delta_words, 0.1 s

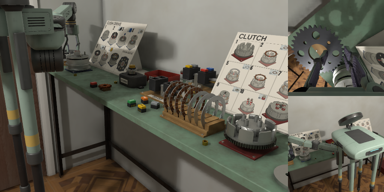R -440 262 1715, 1 100 0, 100 -1 6, 47. Base. Camera 356, 0 31 95, 100 -1 0

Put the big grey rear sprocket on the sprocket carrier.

R right 10 up 44 near 14 cw 1 tipleft 1 close 10 B500500500
